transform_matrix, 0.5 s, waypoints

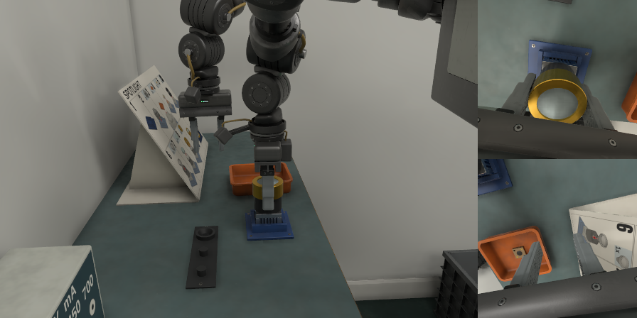R 578 -211 132, -1 0 -100, 99 15 -1, 44. L 440 -91 69, 0 0 -100, 6 -100 0, 59. Base. Camera 400 617 414, 12 -93 -35, -99 -12 -3
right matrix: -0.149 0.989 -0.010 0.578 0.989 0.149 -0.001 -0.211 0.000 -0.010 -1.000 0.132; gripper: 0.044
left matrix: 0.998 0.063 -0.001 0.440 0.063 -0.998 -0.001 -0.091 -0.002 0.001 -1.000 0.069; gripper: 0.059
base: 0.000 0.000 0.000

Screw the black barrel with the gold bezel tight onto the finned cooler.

right matrix: -0.149 0.989 -0.010 0.578 0.989 0.149 -0.001 -0.211 0.000 -0.010 -1.000 0.131
left matrix: 0.996 0.090 -0.002 0.440 0.090 -0.996 -0.002 -0.090 -0.003 0.002 -1.000 0.070; gripper: 0.074
